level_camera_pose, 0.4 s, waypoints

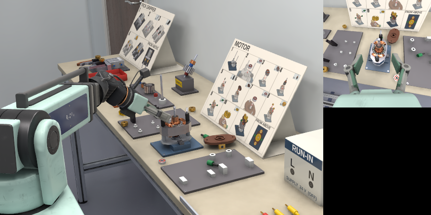R -42 612 1551, 68 58 44, 53 1 -84, 76. Base. Camera 729, -2 36 93, 100 6 0
R490653638568558544553501416076 B500500500

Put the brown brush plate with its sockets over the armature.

R506643639562572533543504410076
